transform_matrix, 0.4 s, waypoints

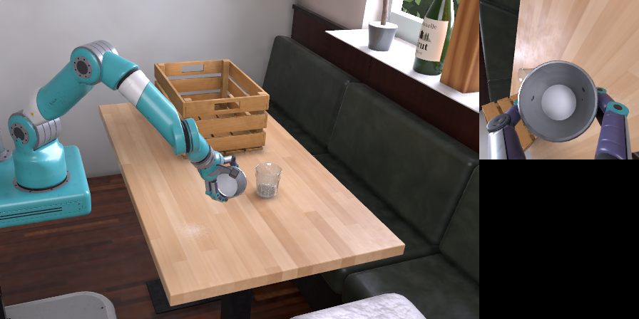R 501 -264 916, 59 24 -77, -63 -46 -63, 68, tips 0 -43 122, 10 39 123, -10 40 123. Camera 76 -1326 1600, 34 81 -47, 93 -36 6
matrix: 0.500 -0.631 0.593 0.501 -0.857 -0.457 0.237 -0.264 0.121 -0.628 -0.769 0.916; gripper: 0.068; thumb: 0.000 -0.043 0.122; index: 0.010 0.039 0.123; middle: -0.010 0.040 0.123

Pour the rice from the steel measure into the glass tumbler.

matrix: 0.576 -0.559 0.596 0.428 -0.673 -0.738 -0.041 -0.326 0.463 -0.378 -0.802 0.898; gripper: 0.053; thumb: 0.000 -0.014 0.117; index: 0.010 0.014 0.119; middle: -0.010 0.015 0.119
